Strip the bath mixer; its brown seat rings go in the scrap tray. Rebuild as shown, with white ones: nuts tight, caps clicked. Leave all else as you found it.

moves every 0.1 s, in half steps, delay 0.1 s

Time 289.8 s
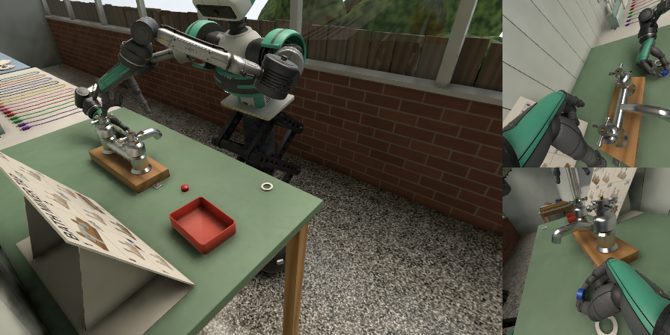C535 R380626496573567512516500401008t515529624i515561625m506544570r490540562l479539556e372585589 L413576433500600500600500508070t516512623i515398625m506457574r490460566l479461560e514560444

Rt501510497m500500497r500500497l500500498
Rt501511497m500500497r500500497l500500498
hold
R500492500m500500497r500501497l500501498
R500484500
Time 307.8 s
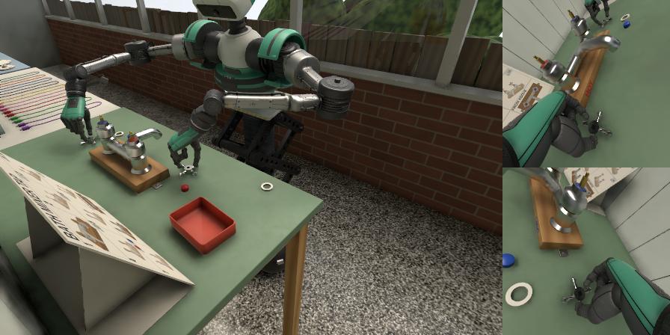C535 R345621490500600500507500400022t515521625i515572625m507544568r490541560l478540555e371575591 L446620438501600499600500507024t515480624i515427626m506456566r490458559l478459554e554577447

Rm499500505r500500502l501499502 Lm500500506r500502504l501502503
Ri500501500l500500502 Lm500499504l501501503
Rr500500502 Lm500500503r500500502
Rm500500501l500500502 Lr500500502l500500502
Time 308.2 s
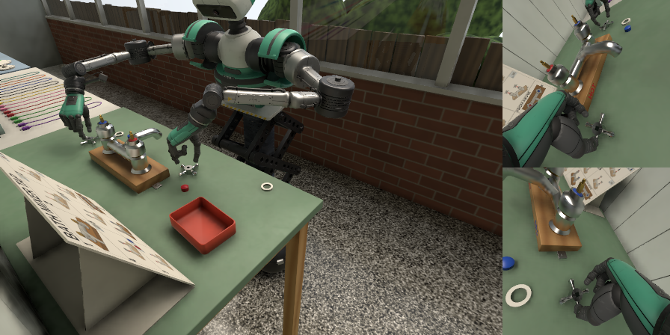C535 R345620490500600500507500400025t515519624i515574625m506544574r490541562l479539558e371575591 L446618438501600500600499507025t515481624i515425626m506457573r490461564l479461558e554577447

Rt500497500i500505501m500500504
Rt500487502i502513502m499505523r500499501l500500501 Lr500499501
Rt500477501i505524501m499528544r500499501l500501501 Lr500499501
Rt500475498i507524498m500552544r500500502
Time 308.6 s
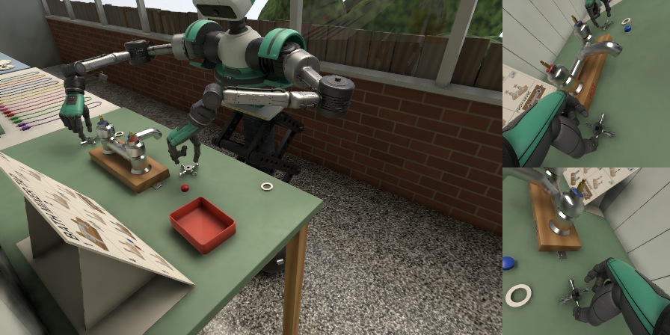C535 R345620490500600500507500400048t515506626i518590627m505549599r490541564l479539559e371575591 L446618438501600499600499507025t515481624i515425626m506457574r490460566l478461559e554577447

Rt500482496i503514497m501551526r500500502
Ri504507498m501536507
Rt500496499m501517500
hold
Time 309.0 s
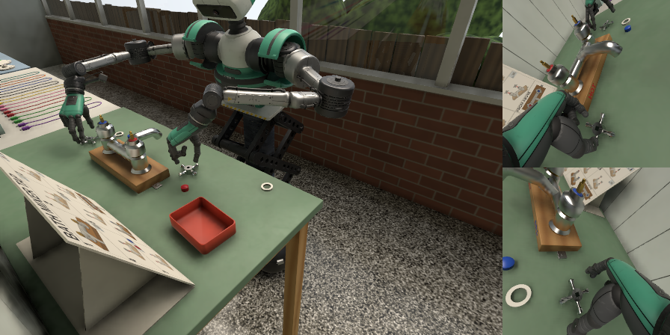C535 R345620490500600500507500400096t515489623i523604625m506603626r490541566l479539560e371575591 L446618438501600499600499507025t515481624i515425626m506457574r490460566l478461559e554577447

hold
Rm500501500 Lt500501500i500498500m500500501
Lt500508501i501490501m499499513
Lt500519501i503483501m498488534
Lt501525500i506476499m499458547
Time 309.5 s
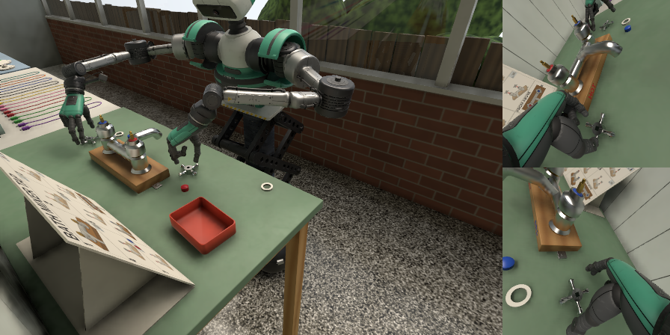C535 R345620490500600500507500400096t515488623i524606624m506606625r490541566l479539560e371575591 L446618438501600499600499507033t514485625i516419627m506457582r490460566l478461559e554577447

Lt501523497i504480497m499445535
Li505487497m502452515
Lm502474502
Lm502489500
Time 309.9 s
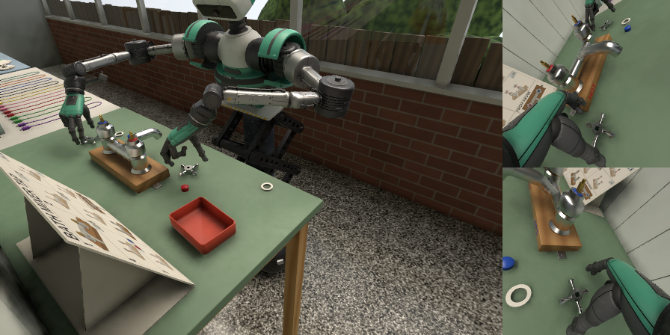C535 R345620490500600500507500400096t515488623i524606624m506606625r490541566l479539560e371575591 L446618438501600499600499507096t515511623i522396624m505401625r490460566l478461559e554577447

Li501499500
Lt500501500m500498500
hold
hold
R510470493t500505501i500494501m500494500 L498468501501500502500t500488502i500510502m500506500e498486499
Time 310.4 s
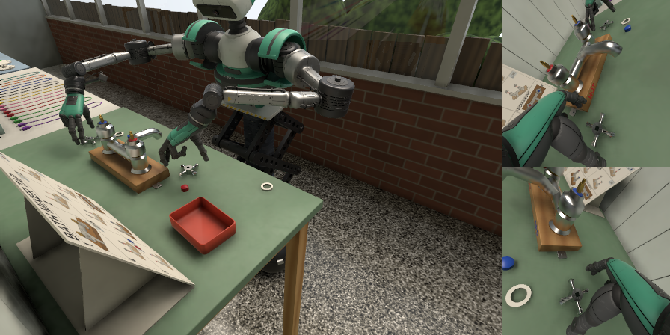C535 R345620490500600500507500400096t515488623i524606624m506606625r490541566l479539560e371575591 L446618438501600499600499507096t515513623i524394624m506394625r490460566l478461559e554577447

R520438484t500511501i500489501m500489500 L494434500t500482502i500515502m500511500e490478494
R539416468t500511501i500488501m500488500 L485406498i500514501m500512500e476472490
R553418458t500512500i500489500m500488500 L475400499t500496500i500508500m500512500
R564418447t500504500i500499500m500498500 L457396493t500498500i500502500m500505500
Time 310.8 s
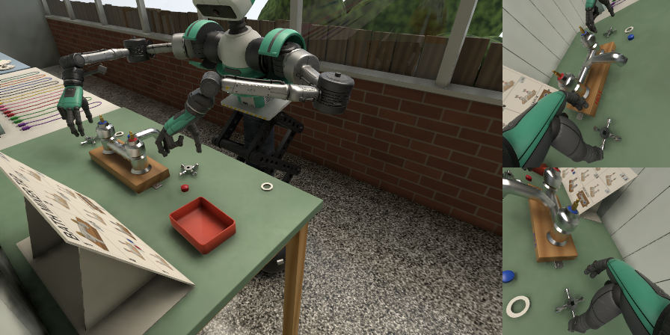C535 R350608485500600500507500400080t515499624i524594626m506595625r490541566l479539560e371571587 L444605438500600500600500507074t515496625i524409626m506405625r490460566l478461559e550572445

R569426443i500500499m500499500e502466454 L444404493i500502500m500505500
R573430440t500502500i500501500m500499500 L427416491t500495500i500499500m500500499
R575434440t500508500i499496500m500495500r500500499l500500499 L414432489t499500500m500502500
R576444437t500502500i500497500m500498500r499500500l501500500 L403456488t500499500i500499500
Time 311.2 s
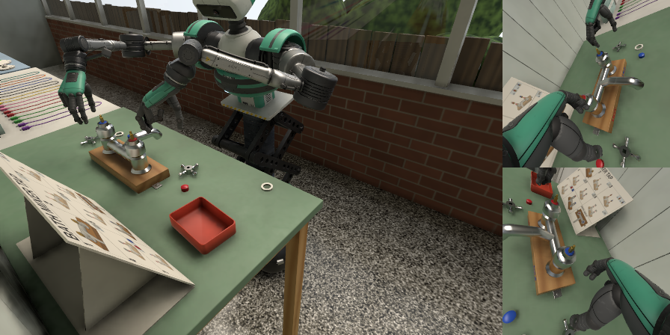C535 R365593474500600500507500400073t515503624i524592625m506591625r490541566l479539560e372564577 L432586436500600500600500507069t515494625i524411626m506410625r490460566l478461559e532566442

R575454440t500503500m500498500 L404480489501498502500t500494500i500503500m500505500r500500498l501499499
R557474453t500498500i500499500r500500501 L423512492t500500499i500502499m500501500r500500501l501500500e433492506
R539498468 L450536493t500497500i500501500m500502500r500500499
R520526484e502502493 L478552496t500504500m500498500r500500501l500500501
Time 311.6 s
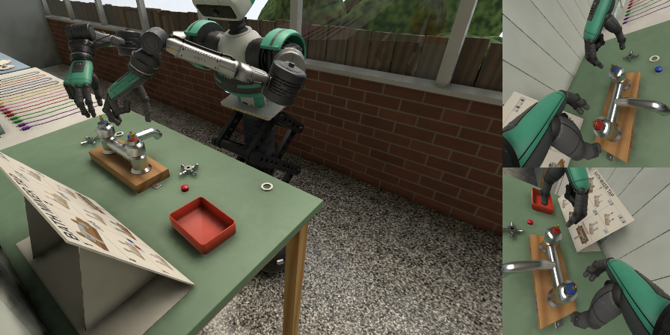C535 R378585463500600500507500400067t515506624i524589625m506588625r490541566l479539560e374561567 L414584434500600501600500507064t515492624i523412625m506413625r490460566l479461559e517565443

R509548495 L494558500
R501560502 L502562499
R499562502 L502562499
R500556500 L500556500
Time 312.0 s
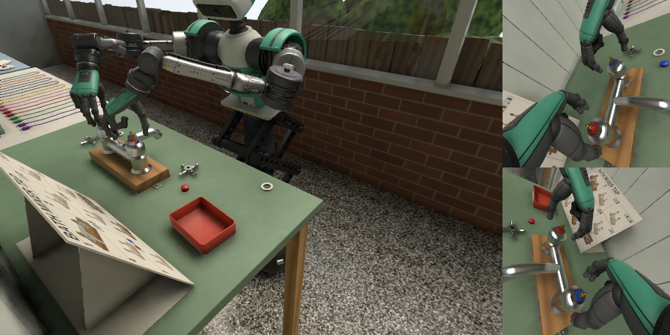C535 R380595462500600500507500400068t515506624i524588625m506588625r490541566l479539560e373565568 L413596434499600500600500508068t515494625i524412626m506412625r490460566l479461560e518570443

R500548500 L500546500
R501530502 L500528500
L500510500
hold
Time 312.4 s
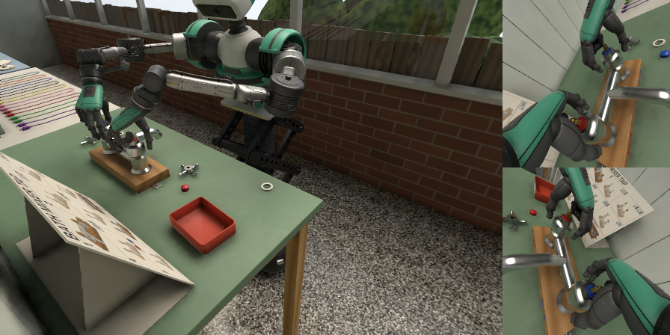C535 R380603462500600500507500400068t515505624i524588625m506588625r490541566l479539560e373568569 L412604433499600500600501508068t515494625i524412626m506412625r490460566l479461560e519573443

hold
Rt500503500i500497500m500497500 Lt500498499m500503500
Rt500505500i500495500m500495500 Lt500496499i500502499m500505500
Ri500495500m500495500 Lt500495500m500505500
Rt500504500i500495500m500495500 Lt500494500i500504499m500505500
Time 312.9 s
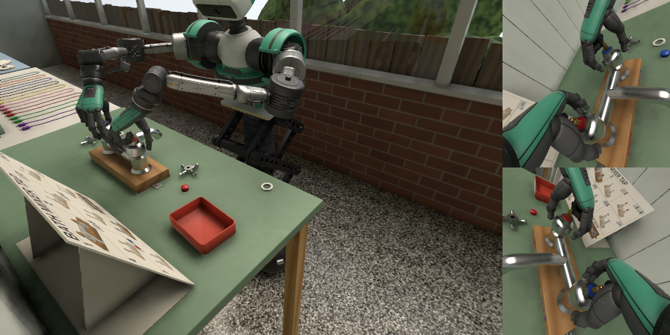C535 R380603462500600500507500400059t515509624i523584625m506584625r490541566l479539560e373568569 L412604434499600500600501508061t515491624i523413625m506416625r490460566l479461560e519573443

Rt500504500i500495500m500495500 Lt500495500i500506500m500505500
Rt500504500i500495500m500495500 Lt500496500i500506500m500505500
Rt500504500i500495500m500495500 Lt500496500i500506500m500505500
Rt500504500i500495500m500495500 Lt500501500i500505500m500505500
